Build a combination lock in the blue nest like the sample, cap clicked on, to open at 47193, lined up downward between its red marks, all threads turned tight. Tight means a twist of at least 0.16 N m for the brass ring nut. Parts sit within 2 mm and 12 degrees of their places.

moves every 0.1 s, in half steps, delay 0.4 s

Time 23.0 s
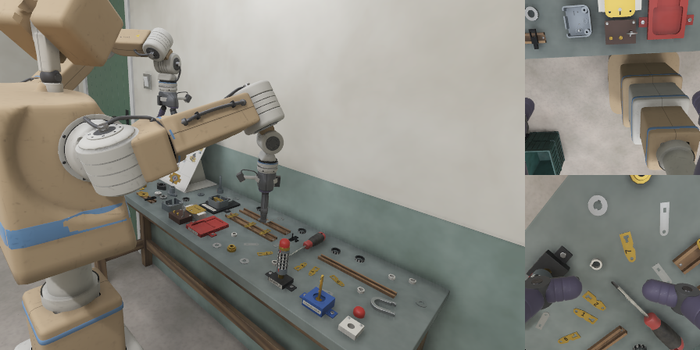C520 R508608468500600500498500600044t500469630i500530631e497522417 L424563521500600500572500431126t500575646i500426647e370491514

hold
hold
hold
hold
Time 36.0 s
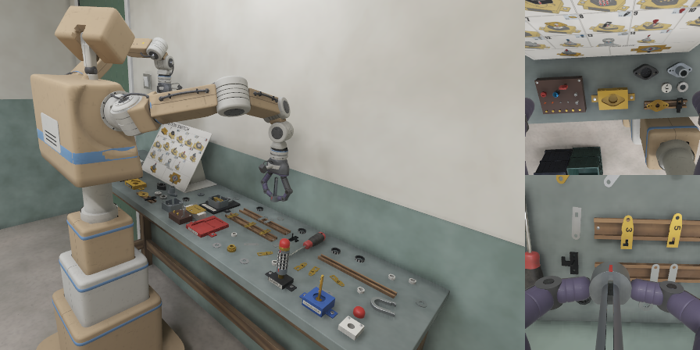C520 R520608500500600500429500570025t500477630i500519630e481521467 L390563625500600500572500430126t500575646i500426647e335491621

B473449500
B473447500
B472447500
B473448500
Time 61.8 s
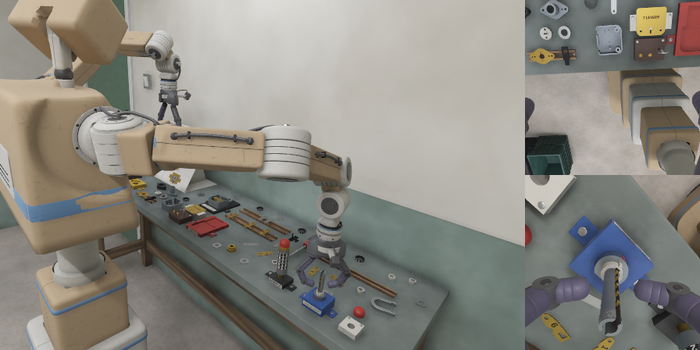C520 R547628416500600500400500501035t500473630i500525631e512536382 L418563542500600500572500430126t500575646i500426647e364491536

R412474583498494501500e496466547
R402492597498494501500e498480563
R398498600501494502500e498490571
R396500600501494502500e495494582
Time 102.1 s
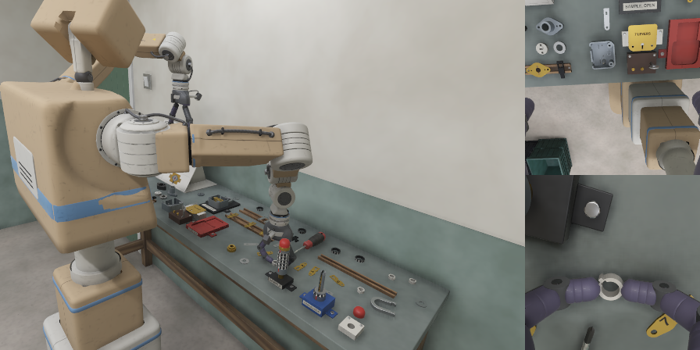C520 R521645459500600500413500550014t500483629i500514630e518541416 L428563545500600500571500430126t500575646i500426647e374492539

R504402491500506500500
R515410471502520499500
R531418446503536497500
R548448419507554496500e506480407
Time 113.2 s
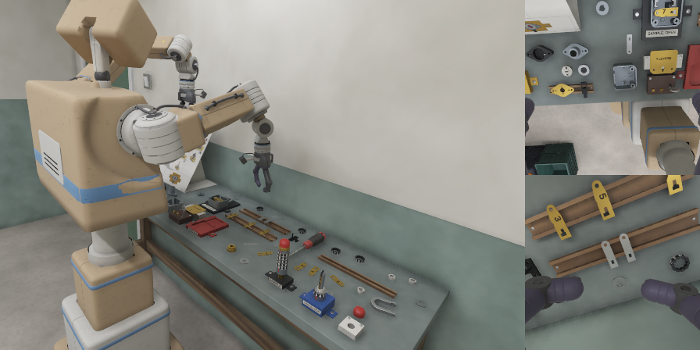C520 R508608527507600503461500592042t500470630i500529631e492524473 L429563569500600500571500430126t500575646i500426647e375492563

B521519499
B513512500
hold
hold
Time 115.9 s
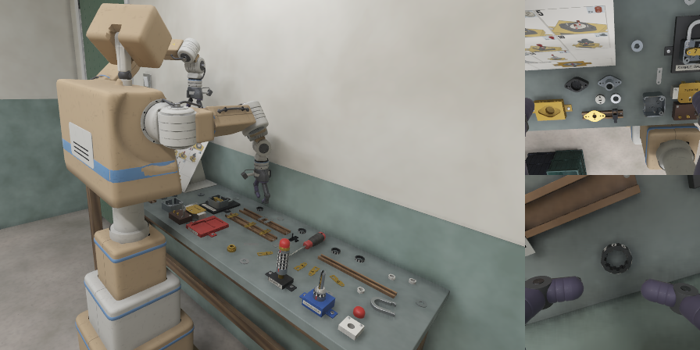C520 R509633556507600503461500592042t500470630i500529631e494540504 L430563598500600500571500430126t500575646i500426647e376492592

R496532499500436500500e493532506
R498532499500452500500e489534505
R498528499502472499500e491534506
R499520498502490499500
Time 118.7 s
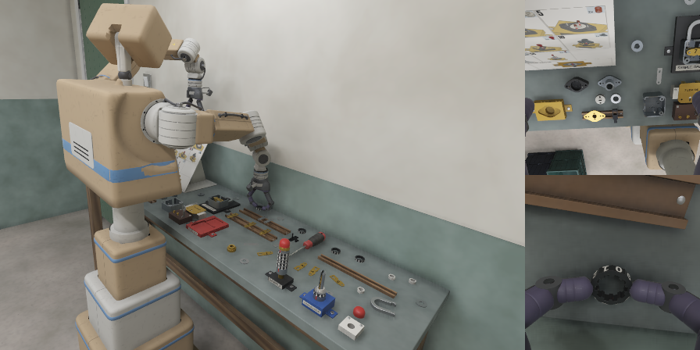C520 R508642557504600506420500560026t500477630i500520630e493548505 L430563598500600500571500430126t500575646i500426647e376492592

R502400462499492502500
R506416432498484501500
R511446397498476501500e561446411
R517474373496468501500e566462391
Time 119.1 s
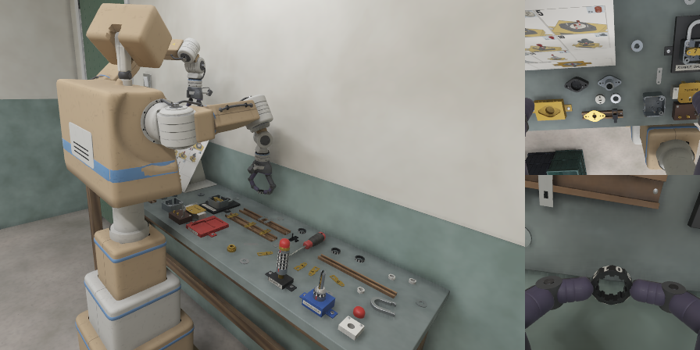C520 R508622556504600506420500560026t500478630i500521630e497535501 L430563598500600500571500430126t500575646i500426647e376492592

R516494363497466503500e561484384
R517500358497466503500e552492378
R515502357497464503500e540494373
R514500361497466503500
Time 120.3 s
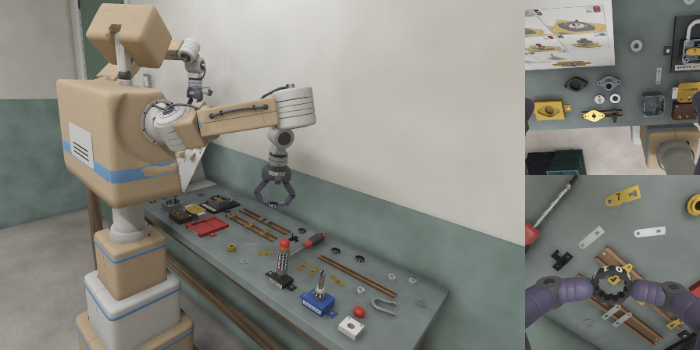C520 R518607482499600506400499500026t500478630i500521630e519522430 L430563597500600500571500430126t500575646i500426647e376492592

R501498473e492498486
Re500496500
R498498499
hold
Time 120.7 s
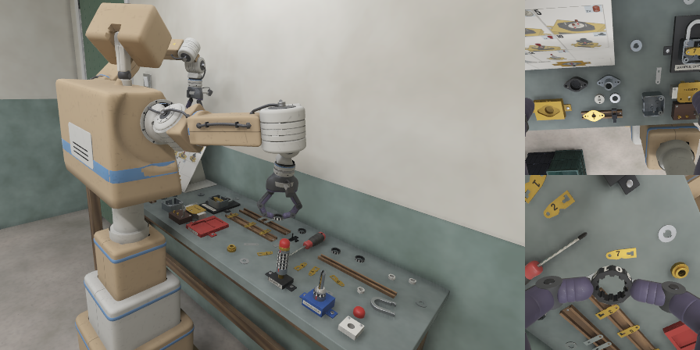C520 R520607462497600506402498482026t500478630i500521630e512530408 L430563597500600500571500430126t500575646i500426647e376492592

hold
hold
R496496501
R495496504
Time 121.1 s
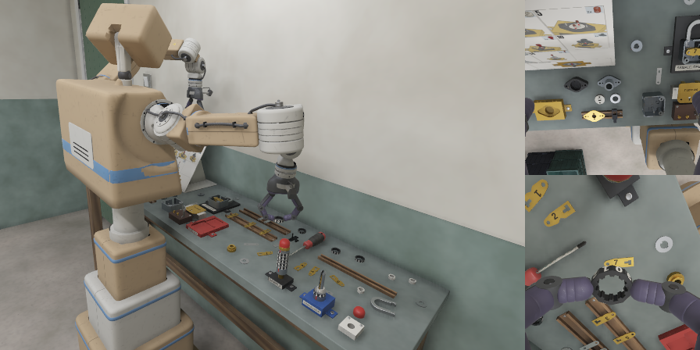C520 R520608460497600505402498481026t500478630i500521630e511530406 L430563598500600500571500430126t500575646i500426647e376492592

hold
hold
hold
B500498500
B498491500
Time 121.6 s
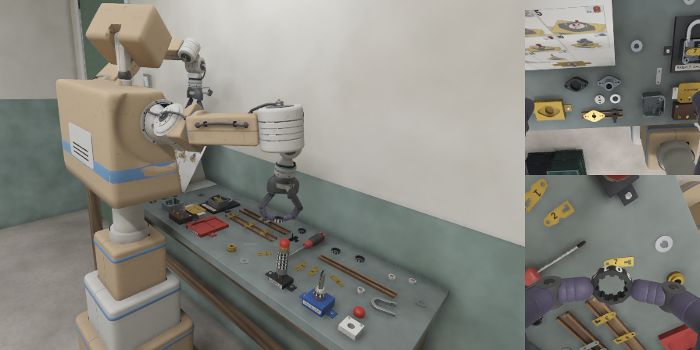C520 R520608460497600505402498481026t500478630i500521630e511529407 L430563598500600500571500430126t500575646i500426647e376492592

B495480500
B492468501
B490460501
B489454501
B487449500
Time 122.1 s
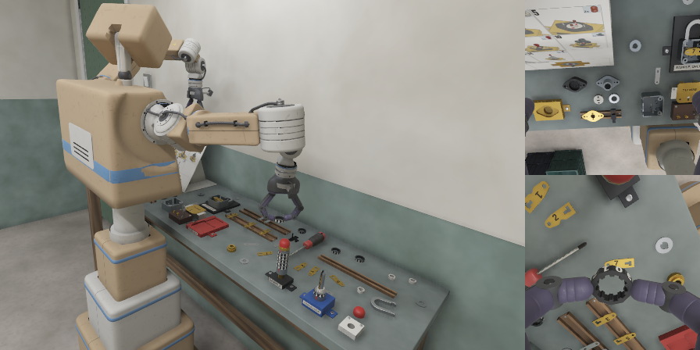C520 R521607459497600504402498481026t500478630i500521630e512529406 L431563596500600499571500430126t500575646i500426647e377492591

B487448500
B487449501
B488452501
B490458501
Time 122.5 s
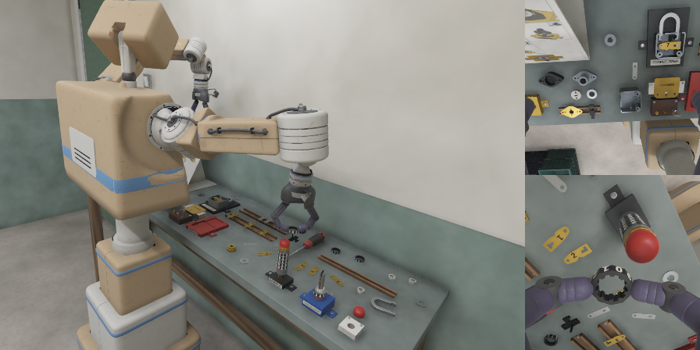C520 R531607443497600505402498481026t500478630i500521630e521529391 L441563580500600500571500430126t500575646i500426647e385492576

B492465500
B494475500
B496487500
hold
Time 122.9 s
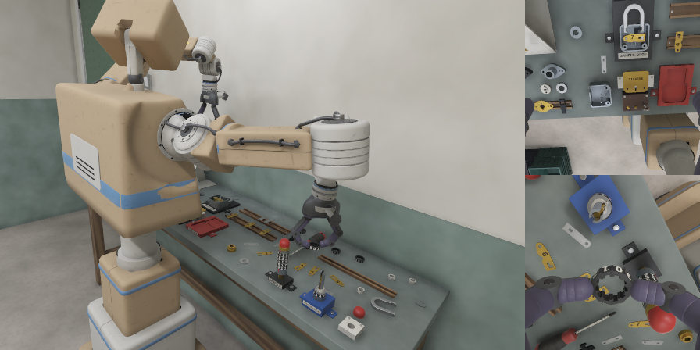C520 R543608424497600505402498480026t500478630i500521630e533529373 L452563561500600500571500430126t500575646i500426647e397492557

hold
hold
hold
hold
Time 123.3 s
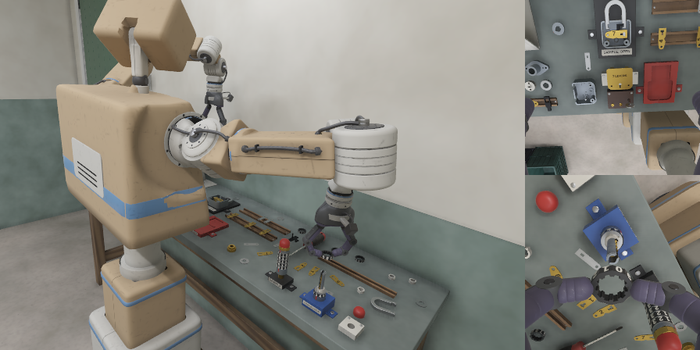C520 R548608417497600505402498480026t500478630i500521630e539529364 L457563553500600500572500430126t500575646i500426647e402492548

hold
hold
hold
R495506497
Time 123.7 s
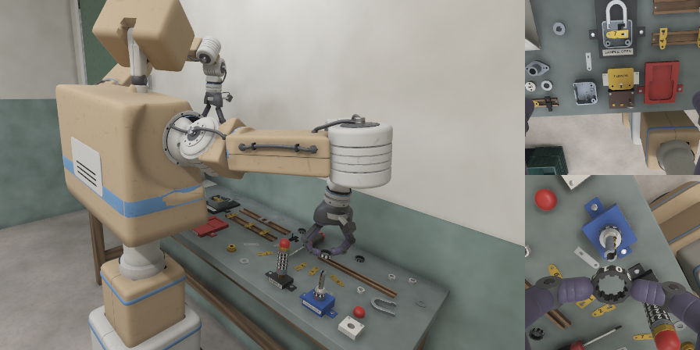C520 R547608417497600505402498480026t500478630i500521630e539529364 L457563554500600500571500430126t500575646i500426647e403492548

R494516493 L498498499
R495512495499502498500
hold
hold
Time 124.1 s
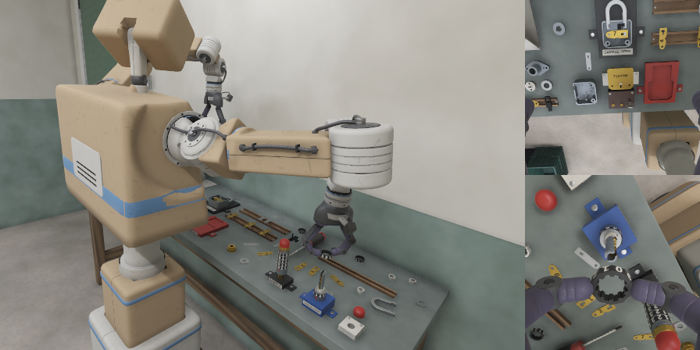C520 R547608417497600505402498480026t500478630i500521630e539529364 L457563554500600500571500430126t500575646i500426647e403492548

hold
hold
hold
hold
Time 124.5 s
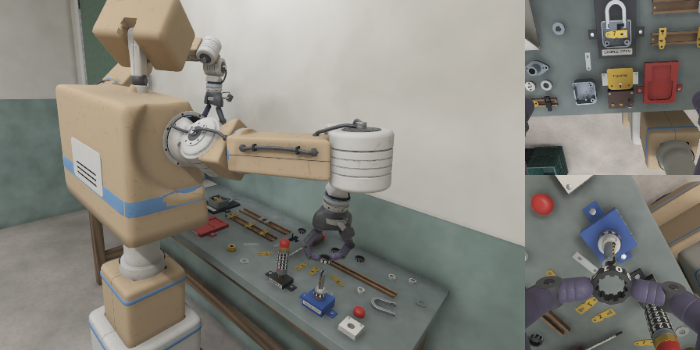C520 R547610416497600504402498481026t500478630i500521630e539531363 L457563554500600500571500430126t500575646i500426647e403492548

hold
hold
R498498499
R497498497
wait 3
R498514501
R498534501502500499500
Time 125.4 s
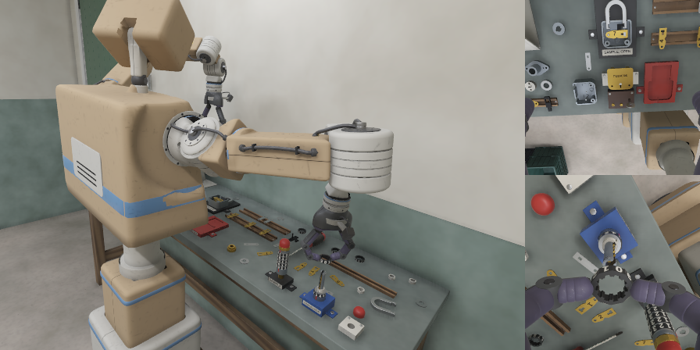C520 R547610416497600504402498481026t500478630i500521630e539531363 L457563554500600500571500430126t500575646i500426647e403492548

R498548501e506526498
R498554501504500499500e504530499
R498548501e505524503
R497534503503500497500
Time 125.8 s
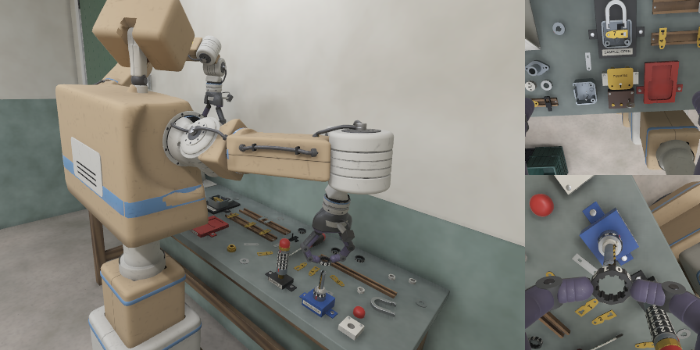C520 R547613416497600505402498481026t500478630i500521630e539531363 L457563554500600500572500430126t500575646i500426647e403492548

R496516501
hold
hold
hold
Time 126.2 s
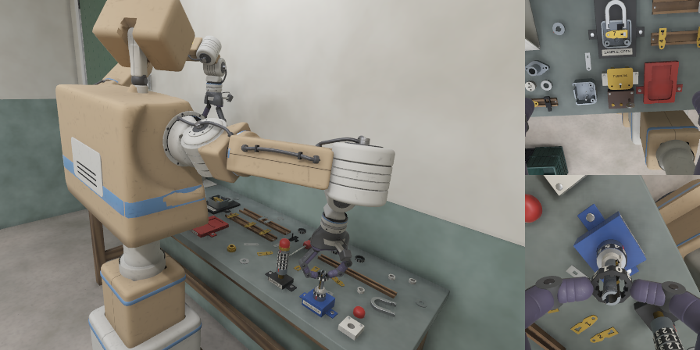C520 R547624416497600506402499481026t500478630i500521630e539536363 L457563554500600500571500430126t500575646i500426647e403492548

R498498501
hold
hold
hold
R498506501486504510500
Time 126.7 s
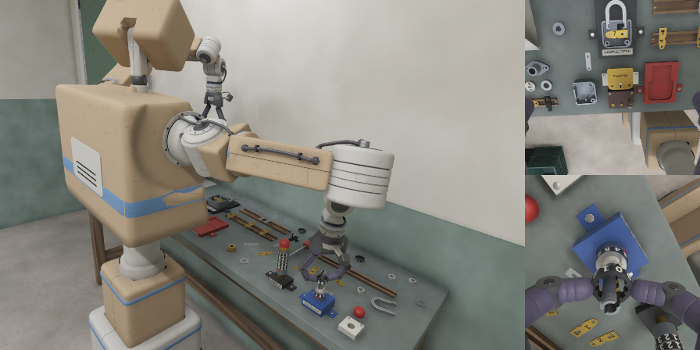C520 R547625416498600507402500481026t500478630i500521630e539538363 L457563554500600500572500430126t500575646i500426647e403492548

R501518504476506519500e542482578 L496498499
R500520506479504516500
R497516503488502509500
R497506497
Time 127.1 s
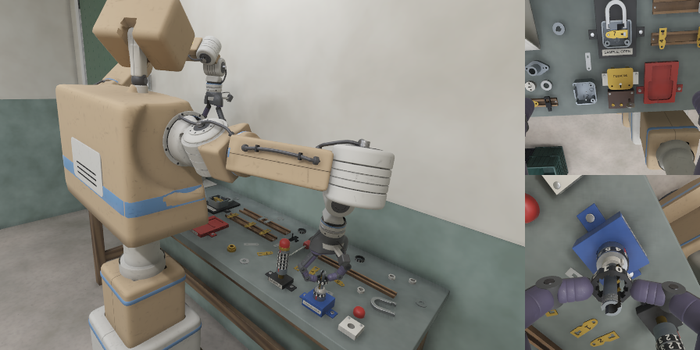C520 R547626416498600506402499481026t500478630i500521630e539538363 L457563554500600500571500430126t500575646i500426647e403492548

hold
R495498497
R493498498
hold
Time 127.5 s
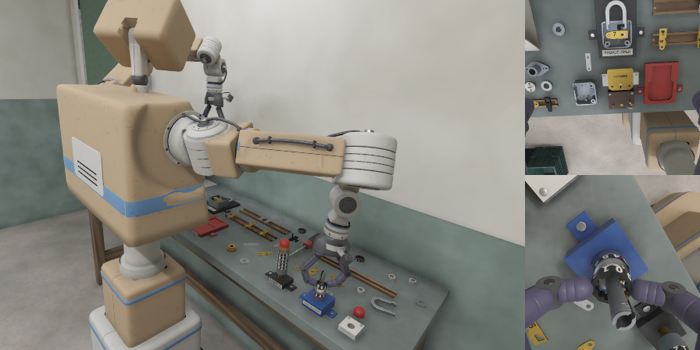C520 R547630417487599493402486485026t500478630i500521630e545535376 L457563554500600500571500430126t500575646i500426647e403492548

hold
R496498499
R496500499
R498502499
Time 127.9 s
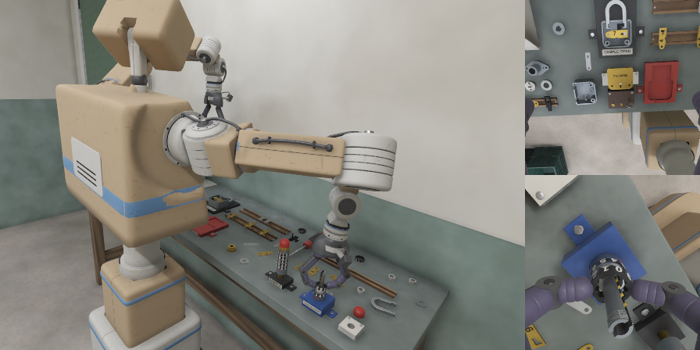C520 R547631416488599494402487485026t500478630i500521630e545536375 L457563554500600500572500430126t500575646i500426647e403492548

R498502499
hold
hold
hold
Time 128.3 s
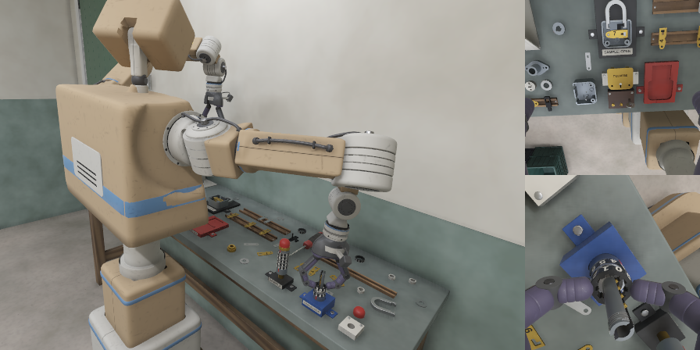C520 R547631416488599494402487485026t500478630i500521630e545536375 L457563554500600500571500430126t500575646i500426647e403492548

R496500501507500486500
R496502501512498476500
R498500501511498480500
R498500501
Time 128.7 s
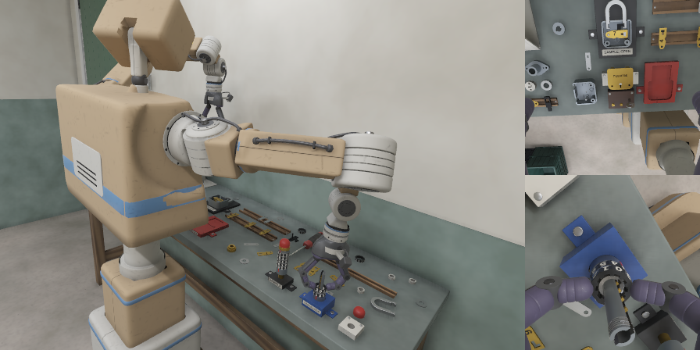C520 R547632416488599494402487485026t500478630i500521630e545536375 L457563554500600500571500430126t500575646i500426647e403492548

Re501508498
hold
hold
R498496499500498500500
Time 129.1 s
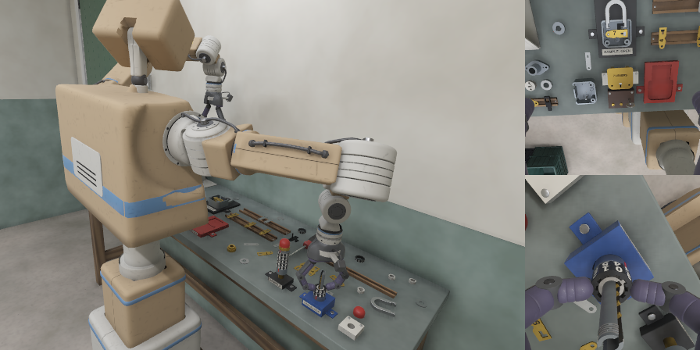C520 R547632416500600500401500484026t500478630i500521630e543538370 L457563554500600500572500430126t500575646i500426647e403492548

hold
hold
Ri500496499
Rt500501500i500499500
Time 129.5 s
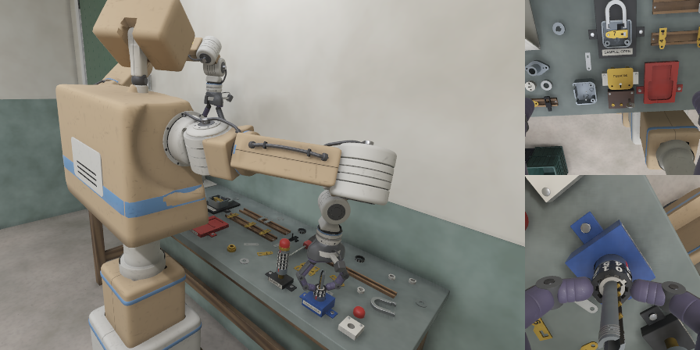C520 R547633417500600500401500484026t500478629i500521630e543539369 L457563554500600500571500430126t500575646i500426647e403492548

Rt500499500i500501500
Rt500496500i500503500
Rt500496500i500504499
Ri500503500
Rt500499500
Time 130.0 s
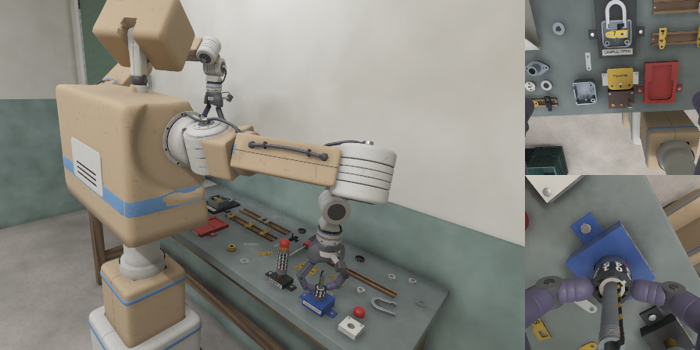C520 R547633416500600500401500483027t500477630i500521631e543539369 L457563554500600500572500430126t500575646i500426647e403492548

Ri500501500
Ri500501500
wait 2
R496474501
R496446501
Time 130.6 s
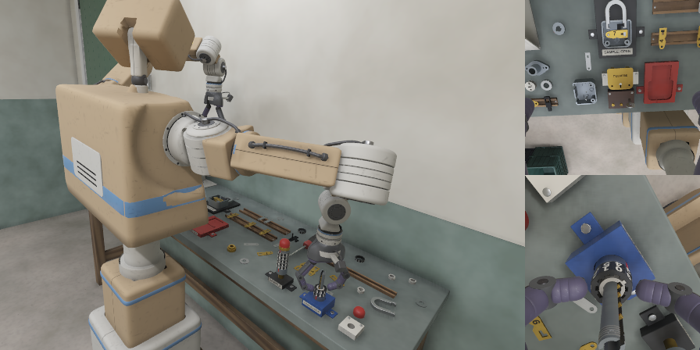C520 R547633416500600500401500483035t500473630i500525630e543539369 L457563554500600500571500430126t500575646i500426647e403492548

R496420501
R496406507498502501500e499466502
R493410535500508500500e509446533
R488422570500514500500e520430567
R482452604500520500500e528432604
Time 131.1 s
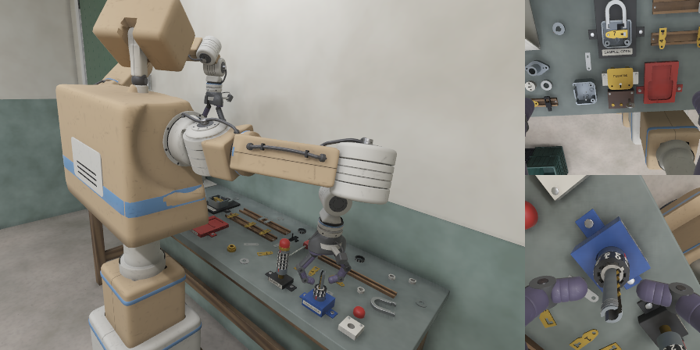C520 R547625417500600500401500483035t500473630i500526630e542538368 L457563554500600500571500430126t500575646i500426647e403492548

R480482627502526499500e526448630
R478496636502528499500
R477498637504528499500
R475500637506526498500
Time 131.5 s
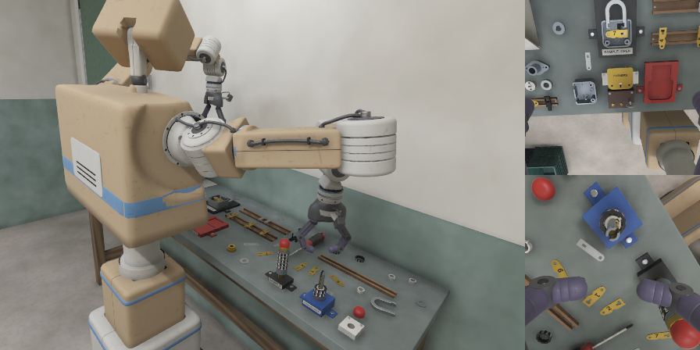C520 R546608427500600501400501490035t500473630i500526630e543528373 L457563554500600500572500430126t500575646i500426647e403492548

R475500639506528498500
R477500639506528500500
R479500638506528500500
R479498636506528498500e448508624
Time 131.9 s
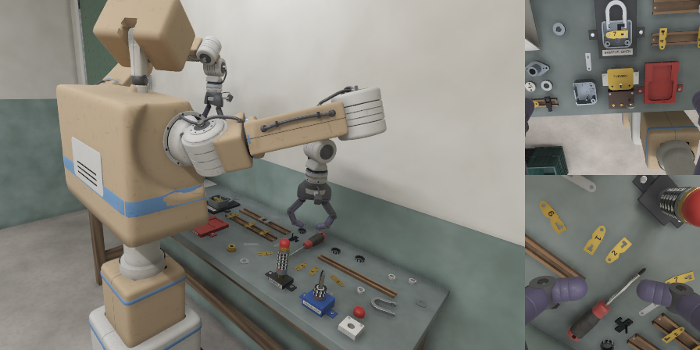C520 R542608455501600501401501510035t500473630i500526630e547519401 L457563554500600500571500430126t500575646i500426647e403492548

R480498634504526499500
R482498625506524498500
R483500608506522498500
R488500578504516499500
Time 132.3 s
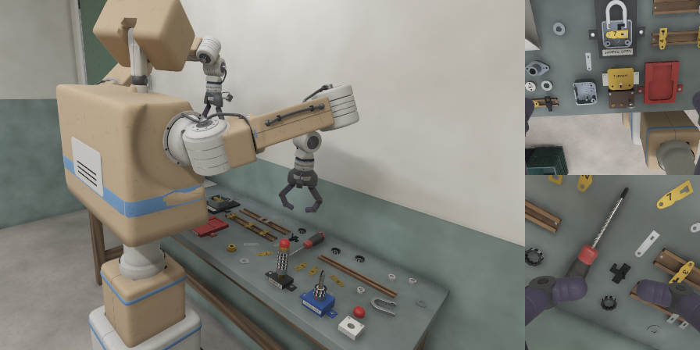C520 R538608485502600503405501530035t500473630i500526630e542520429 L457563554500600500571500430126t500575646i500426647e403492548

R493498550504510499500
R500498523504506499500
hold
hold
